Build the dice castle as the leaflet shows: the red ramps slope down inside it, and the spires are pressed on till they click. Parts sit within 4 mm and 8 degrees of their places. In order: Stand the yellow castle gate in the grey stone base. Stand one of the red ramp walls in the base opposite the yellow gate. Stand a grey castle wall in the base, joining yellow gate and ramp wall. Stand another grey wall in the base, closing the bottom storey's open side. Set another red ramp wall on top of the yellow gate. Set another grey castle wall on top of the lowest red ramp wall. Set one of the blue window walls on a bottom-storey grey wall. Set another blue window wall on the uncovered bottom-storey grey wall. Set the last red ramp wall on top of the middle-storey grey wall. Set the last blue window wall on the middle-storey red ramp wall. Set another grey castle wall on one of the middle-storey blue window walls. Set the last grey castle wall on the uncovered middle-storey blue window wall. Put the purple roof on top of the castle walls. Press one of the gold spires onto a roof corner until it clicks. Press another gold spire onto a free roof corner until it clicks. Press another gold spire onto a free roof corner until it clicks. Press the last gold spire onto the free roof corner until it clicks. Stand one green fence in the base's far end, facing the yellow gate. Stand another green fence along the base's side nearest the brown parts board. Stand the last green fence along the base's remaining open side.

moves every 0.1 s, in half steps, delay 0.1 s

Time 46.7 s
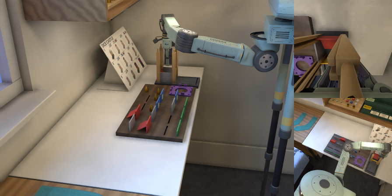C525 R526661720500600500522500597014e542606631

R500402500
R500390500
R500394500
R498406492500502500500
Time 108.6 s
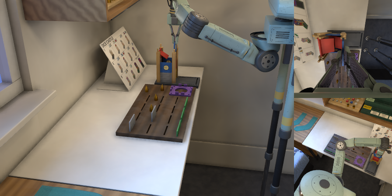C525 R535627706499600501597501478004e549585619

R500556500
R500534500
hold
hold
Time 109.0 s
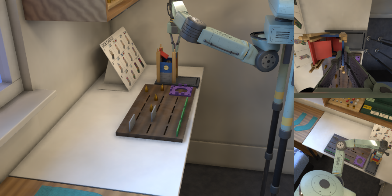C525 R535639706500600501597501478004e547590617

hold
R500500500500500500510
R500500500500500500508
hold
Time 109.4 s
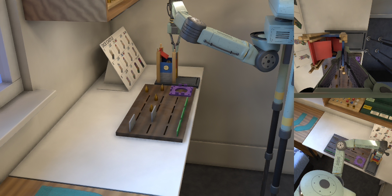C525 R535639706500600501597501478005e547590617

hold
R500496500
R500476500
R499454498
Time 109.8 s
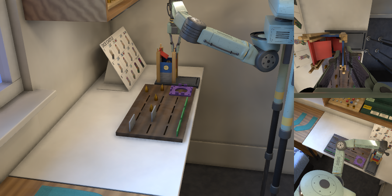C525 R535638706500600501597501478014e547590617

R498446488
R493450470
R482472439
R474494414
